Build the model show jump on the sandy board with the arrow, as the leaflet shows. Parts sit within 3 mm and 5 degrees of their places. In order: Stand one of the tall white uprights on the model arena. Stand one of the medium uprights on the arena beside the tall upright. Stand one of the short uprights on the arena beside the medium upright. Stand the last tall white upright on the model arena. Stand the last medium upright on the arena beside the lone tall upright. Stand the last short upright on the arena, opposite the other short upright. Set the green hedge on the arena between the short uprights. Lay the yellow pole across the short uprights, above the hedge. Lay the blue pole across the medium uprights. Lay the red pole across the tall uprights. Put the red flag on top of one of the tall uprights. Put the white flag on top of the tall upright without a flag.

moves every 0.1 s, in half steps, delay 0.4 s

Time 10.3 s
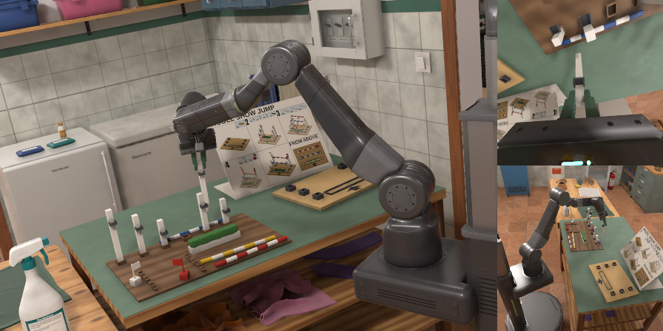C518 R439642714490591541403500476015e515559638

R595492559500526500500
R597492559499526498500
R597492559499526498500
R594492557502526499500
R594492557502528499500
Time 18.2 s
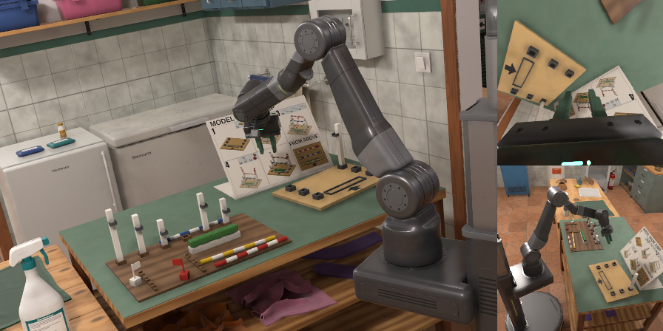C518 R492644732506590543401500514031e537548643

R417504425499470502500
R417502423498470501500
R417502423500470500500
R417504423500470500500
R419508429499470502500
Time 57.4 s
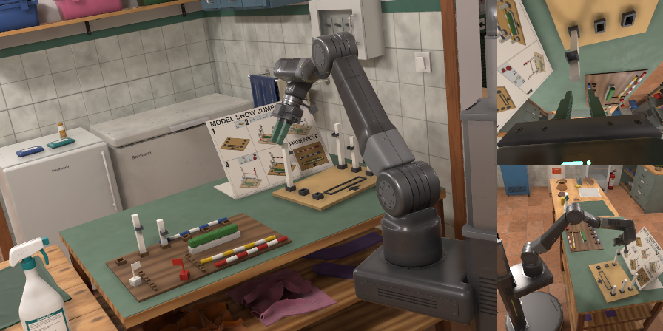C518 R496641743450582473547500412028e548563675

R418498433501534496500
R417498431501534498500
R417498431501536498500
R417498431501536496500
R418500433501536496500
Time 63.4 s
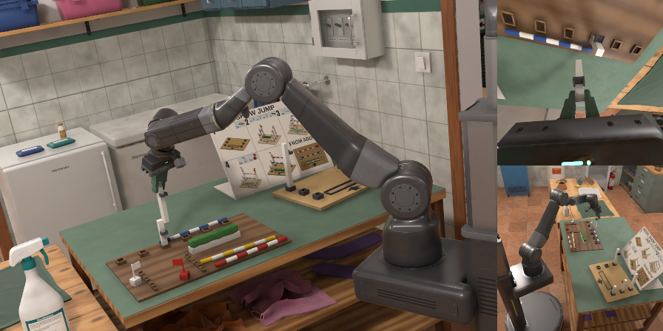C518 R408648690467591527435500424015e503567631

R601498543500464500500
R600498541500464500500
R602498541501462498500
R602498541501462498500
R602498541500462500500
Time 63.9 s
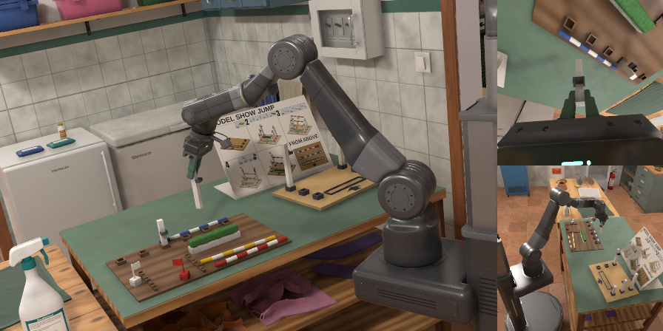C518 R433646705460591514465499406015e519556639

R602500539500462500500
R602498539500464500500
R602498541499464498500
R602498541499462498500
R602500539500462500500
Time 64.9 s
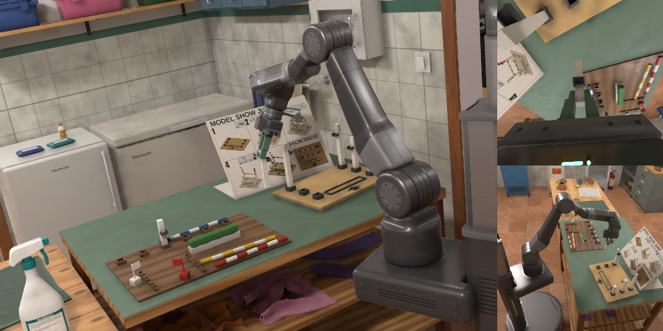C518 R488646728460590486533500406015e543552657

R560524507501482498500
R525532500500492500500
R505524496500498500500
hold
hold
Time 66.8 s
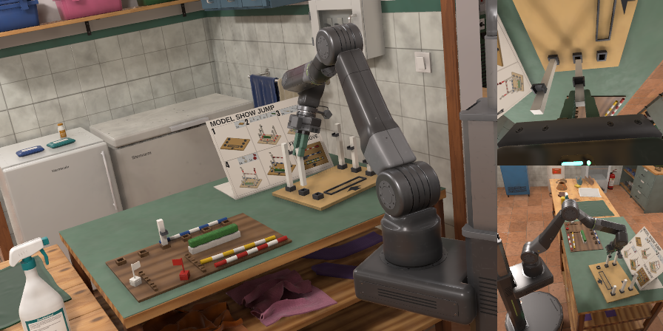C518 R515652736467590474561499421015e552557669

R499510496
R499510498
R499510498
R499508498
R501510496
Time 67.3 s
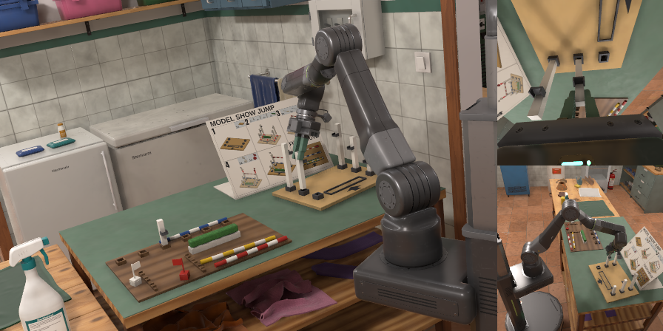C518 R514655736466591475560501420015e551558669

R499514496
R499510498
R499508498
R499508498
hold
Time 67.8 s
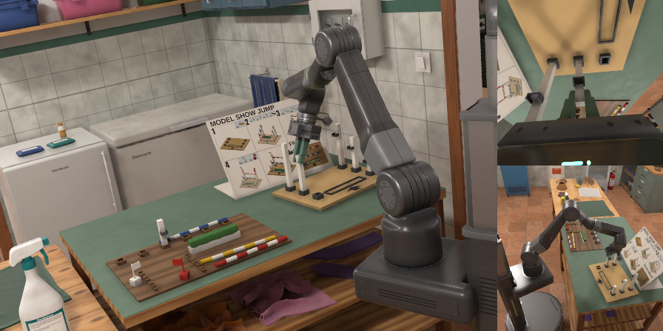C518 R514658736466591475560501420015e551558670

hold
R499500496500500500513
hold
hold
hold
hold
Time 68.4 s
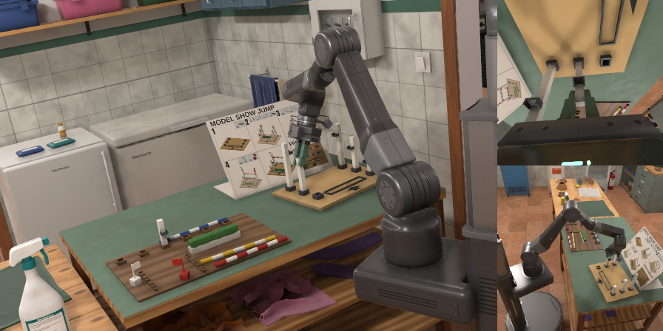C518 R514660736466591475560500420015e550559671

hold
R501498498
hold
hold
hold
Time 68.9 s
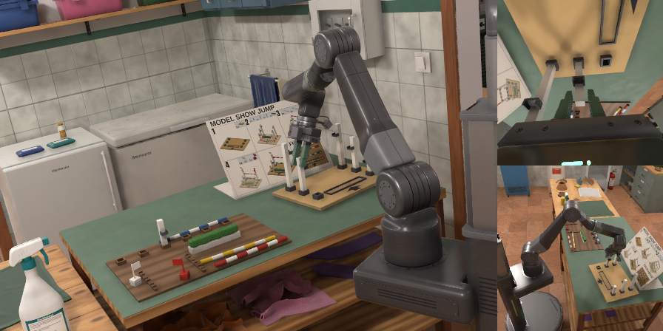C518 R514660736467591475561500420028e550560671

hold
R504480501
R504460501
R489448491500510500500
R464450475500522500500
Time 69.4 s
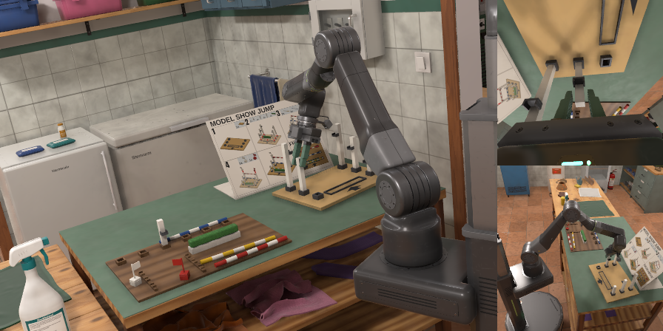C518 R514661736466591475560500420028e550559671

R437462459500530500500
R420478449500534500503
R412488443500538500500
R412488443500540500500
R414488443501538502500
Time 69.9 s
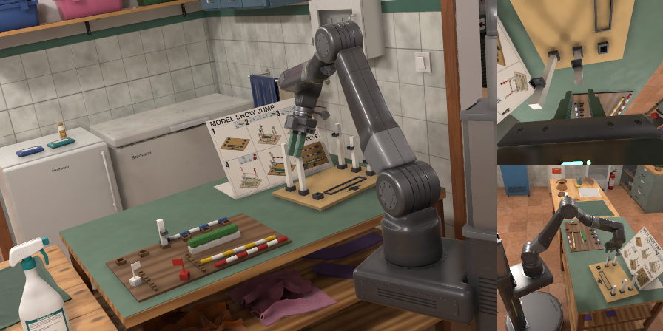C518 R509650733464591479552500414028e551555666

R414490444501538502500
R414492444500538500500
R414492444500538500500
R414494444501538502500
R414494444501540502500
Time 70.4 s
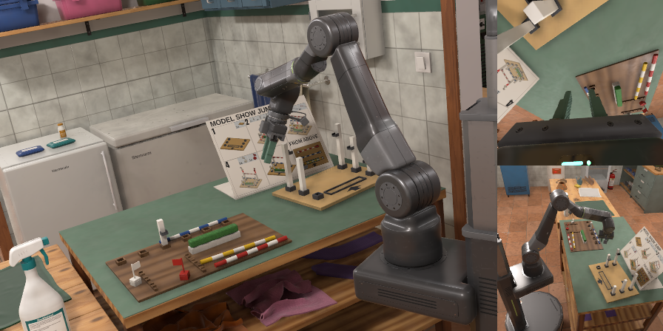C518 R486647718459591492519500402031e546548651

R416498444500540500500
R417500446500538500500
R417504446500538500500
R416506444501540502500
R416508444501540502500
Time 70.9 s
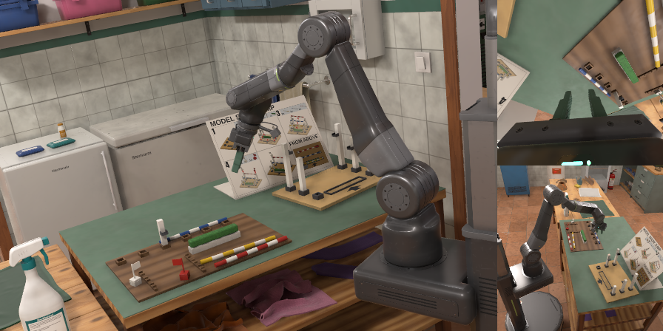C518 R465646705459591506486500401031e540546638

R419510445501538502500
R419514445499538502500
R419518445499540502500
R419520445501540502500
R419524445500538500500
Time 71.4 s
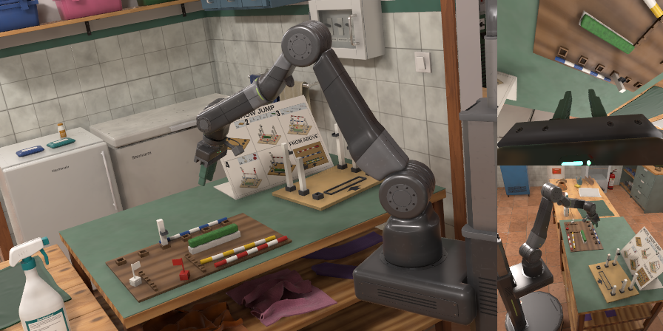C518 R440648688465591522449501414031e528548630

R420528449500538500500
R426534458501534502500
R448536475501524502500
R474534495499512502500
R490520503499504502500
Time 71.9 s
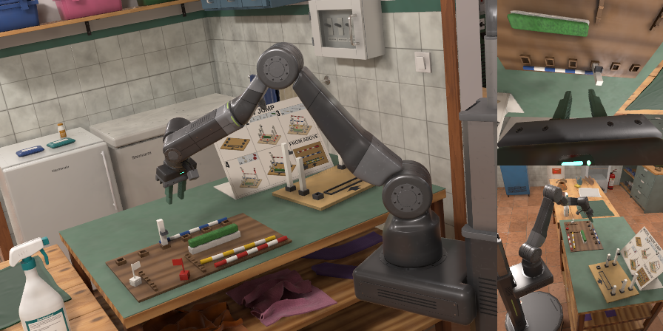C518 R417654673475591533422501437031e511558623

hold
hold
hold
hold
hold
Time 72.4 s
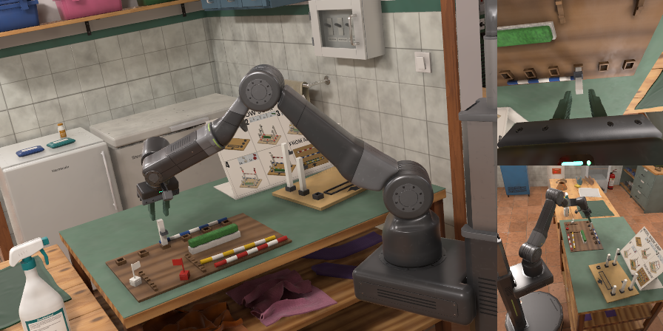C518 R407662669479591537413500450031e498569620

R505498503
R507498504
hold
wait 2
R501506502
R498518507
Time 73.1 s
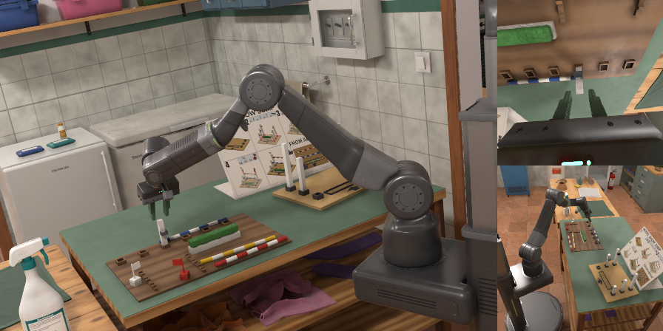C518 R407662669479591537413500450031e498569620

R495534514
R495540518
R496536516
R497524511
hold
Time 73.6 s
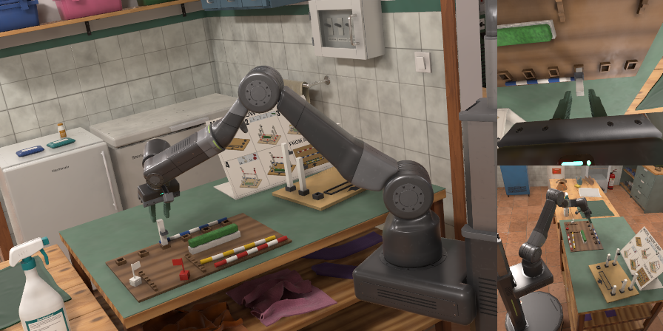C518 R407664670479591537413500450031e497570621

R501500502
R502498499500500500469
hold
hold
hold
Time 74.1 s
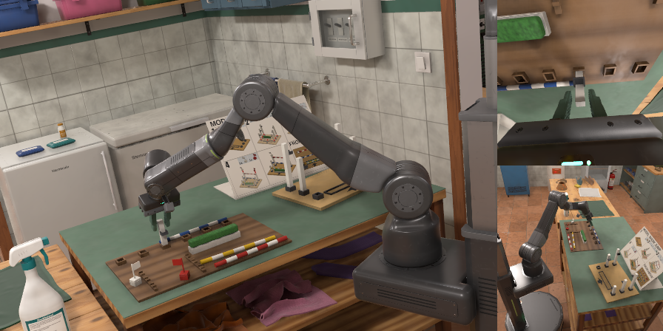C518 R405672673479591537413500450031e493575623

hold
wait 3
R502478501
R509460502500498500500
R532448512500488500500
R561450525500476500500
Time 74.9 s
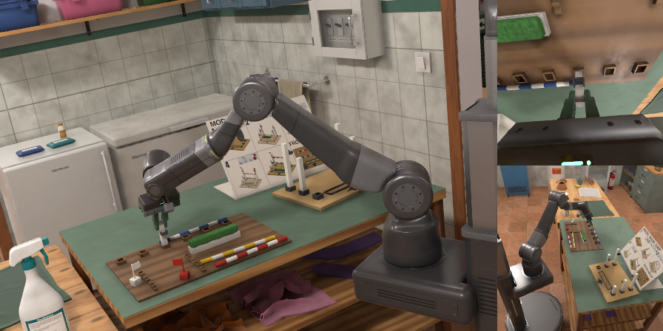C518 R405672673479591537413500450015e493575623

R582456534498468501500
R590464536500464500500
R593470537500462500500
R595472536500462500500
R595476538500462500500
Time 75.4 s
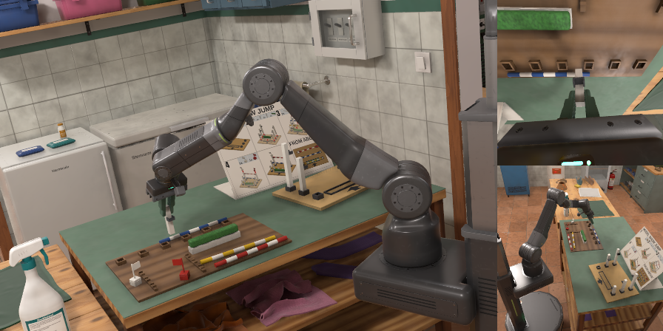C518 R411663676476591535418500442015e501567624

R595478536499462498500
R595482536499462498500
R595484536500462500500
R595488536500462500500
R595492536499460498500
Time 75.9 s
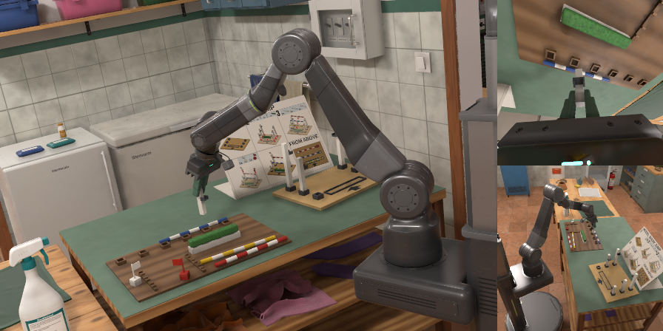C518 R438654687464591523446500416015e521552629

R595496536501460498500
R595500536502462499500
R596500534500462500500
R598502533499460498500
R596504534499460498500
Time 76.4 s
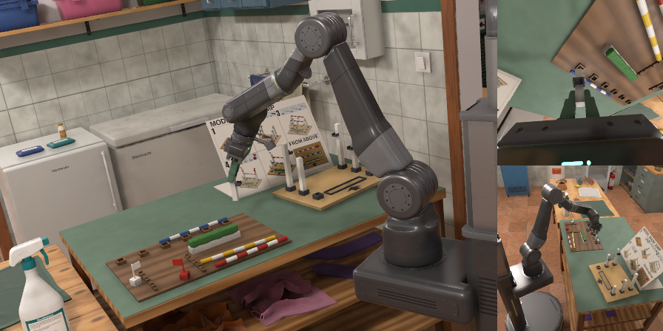C518 R463651698459591508479499402015e537545635

R596506534500462500500
R597508536500462500500
R597508536502460499500
R596508534502460499500
R596510534499462498500
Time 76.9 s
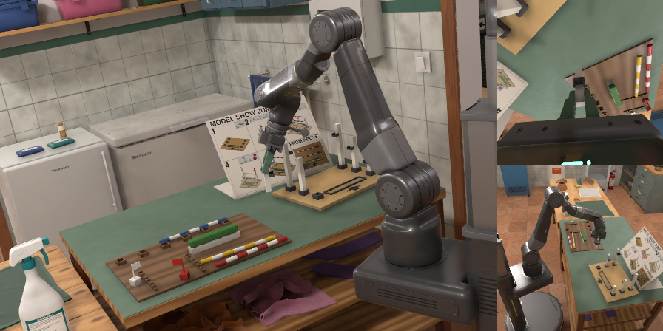C518 R489652708458591493515499401015e547545643

R594518535499464498500
R587526530500466500500
R559532519500476500500
R529534509502488499500
R508522500
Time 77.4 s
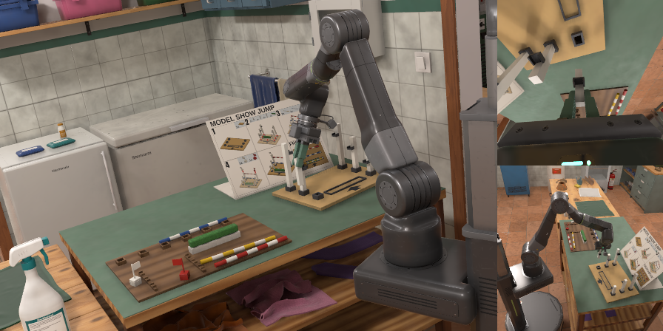C518 R515655718463591479548499413015e554548654

hold
hold
hold
hold
hold
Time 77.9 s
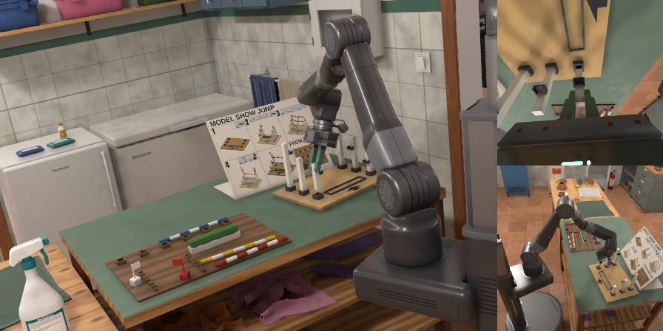C518 R526662722467591474561500421015e556553664

R499498496
R498498494
hold
R499498496
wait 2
R501502498
R499506498
R499508496
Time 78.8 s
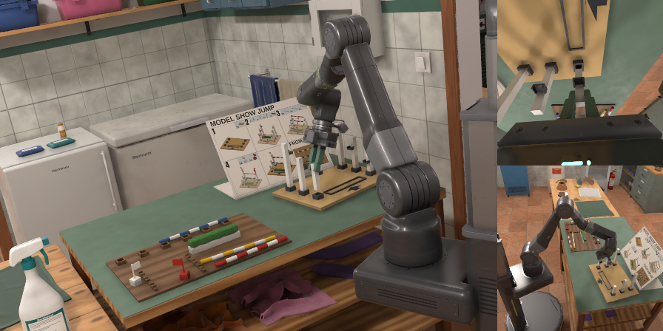C518 R525662722467591474561500421015e556552663

R499510496
R499510496499500498500
R499510498
R501508498500500500500
R501508498
R501510498
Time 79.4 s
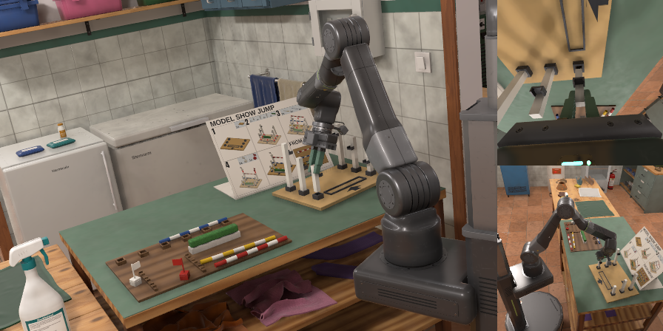C518 R525664722467591474561500421015e556553664

R499510498
R499510496
R501510496
R501510496
R499506498
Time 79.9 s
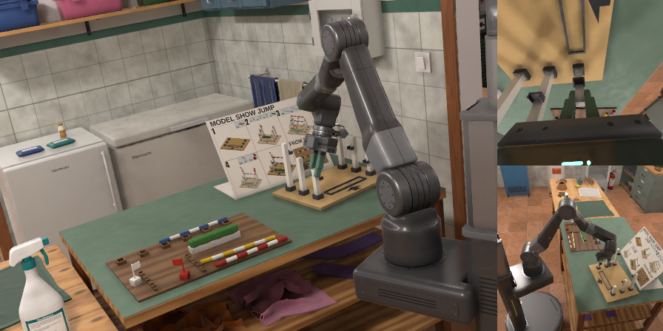C518 R525667722467591474561499421015e555554666

R499502498
hold
hold
R499500498500500500513
hold
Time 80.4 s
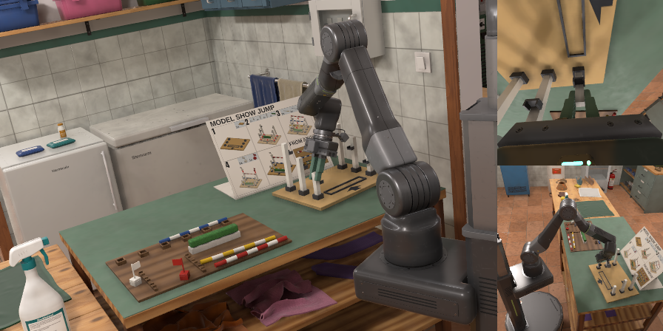C518 R525670722467591474561499421015e554555667

hold
hold
hold
hold
hold
hold
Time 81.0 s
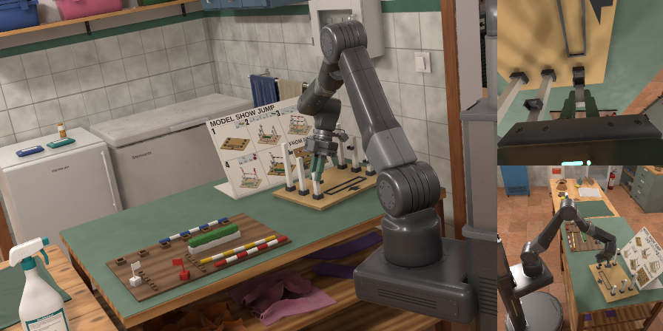C518 R525670722467591473561499421025e554556668

R506480500
R506462500502500499504
R487456489503500497500
R461462471505502495509
R436480453506504492500
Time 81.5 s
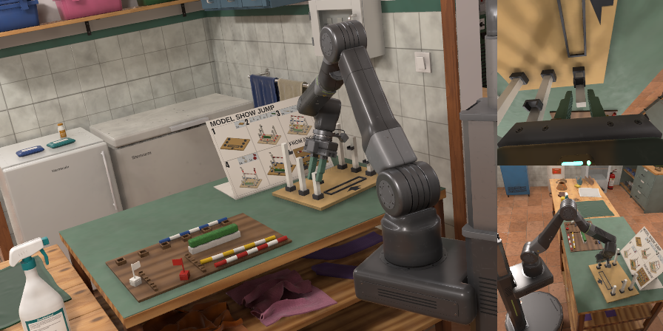C518 R525670722467591473561499421028e554556668

R420498441508504490505
R412508437508504490500
R410506437508504490500
R412506437508504490500
R412506437508504492503
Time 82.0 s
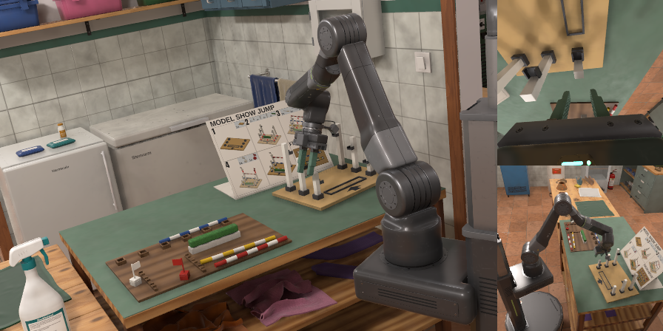C518 R516662716471593478559499419041e553550658

R412508437508504492500
R413508439508502490500
R413508439508502490500
R413506439508504490500
R414506436508504490500
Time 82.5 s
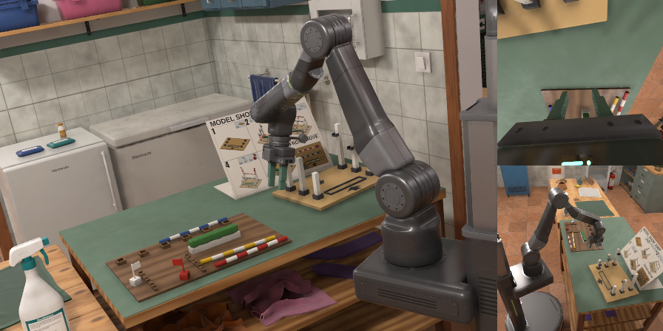C518 R492664699480597486556500417044e542548646

R414508436508504490500
R413508439508504490500
R415508438506504490500
R417512440506504490500
R425518446506504492500
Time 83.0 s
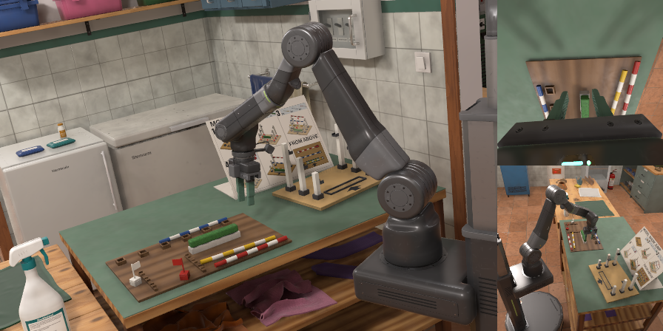C518 R471666684489599493554500416044e529550637

R449528464505502495500
R476532482
R494520493
hold
hold
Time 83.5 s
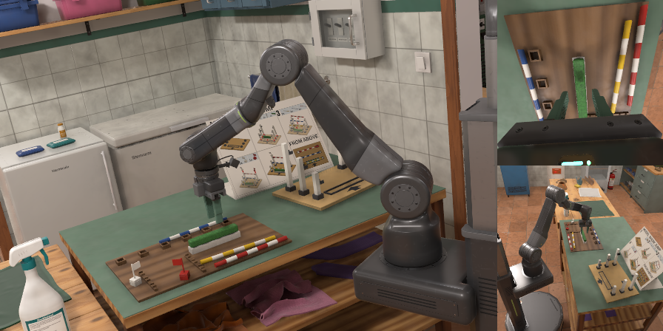C518 R446671666499600500551500414044e513557629

hold
hold
hold
R502498501
R503498503
hold
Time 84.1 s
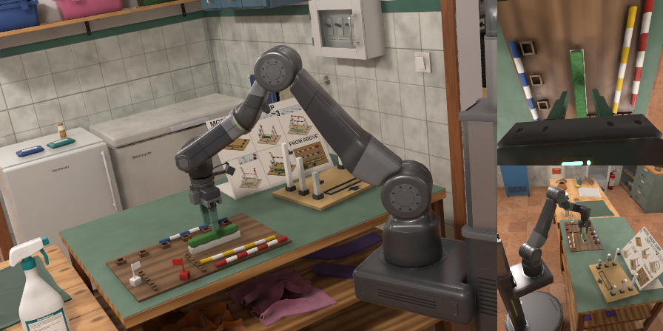C518 R444675665500600500551500414044e509560628

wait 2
R504510499500502500500
R504522499
R502538499
R502546501499500498500
R502540501
R502526499
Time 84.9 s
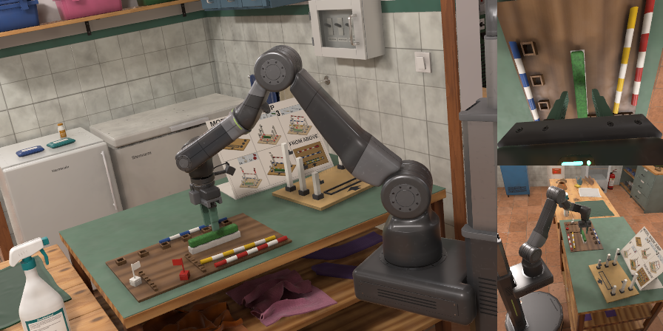C518 R444675665500600500550500414044e509561628

R502512499
hold
hold
R502498499500500500479
hold
